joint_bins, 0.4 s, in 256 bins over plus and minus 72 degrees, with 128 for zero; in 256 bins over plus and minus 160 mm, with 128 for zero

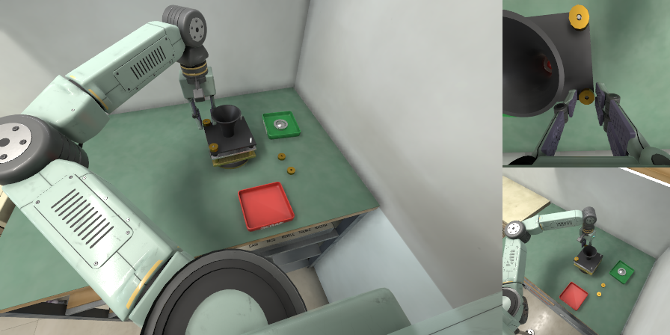R joints -46 102 80 93 76 99 134, 749 -18 119, -1 -1 -100, 5 100 -1, 31. Torso joints 598. Base. Head -15 52. Camera 229 -20 520, 60 -16 -79, -26 -96 0

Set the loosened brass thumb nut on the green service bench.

128 129 129 129 129 128 134 32 128 128 128 128 128 128
